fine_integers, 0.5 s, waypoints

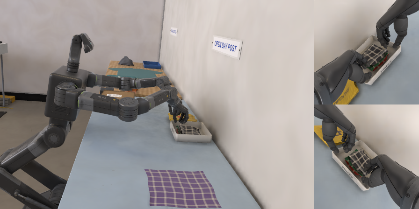R 674 -37 115, -3 17 -99, 93 35 3, 16, tips 15 31 125, 21 62 126, 4 63 125, -13 63 121, -28 65 110. L 671 89 115, -3 -17 -99, -94 35 -3, 17, tips 15 -31 124, 21 -62 125, 4 -63 126, -12 -63 122, -28 -64 110. Base. Camera 336 -1648 674, 12 95 -28, 99 -10 10
67423,-3667,11454,-17083,-24800,-1805,1648,1484,3088,12471,2083,6220,12562,382,6253,12494,-1285,6287,12144,-2764,6461,10959,67075,8904,11533,17162,-24771,1760,1656,1499,-3097,12403,2114,-6226,12483,363,-6282,12574,-1241,-6275,12154,-2780,-6439,10954,0,0,0

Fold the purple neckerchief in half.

63183,-7279,15273,-16432,-25746,-924,1634,1489,3091,12475,2086,6214,12563,385,6255,12496,-1283,6293,12141,-2826,6514,11003,62217,12657,15309,16401,-25782,875,1639,1510,-3045,12395,2116,-6220,12484,366,-6274,12575,-1238,-6281,12152,-2776,-6457,10956,0,-107,-2
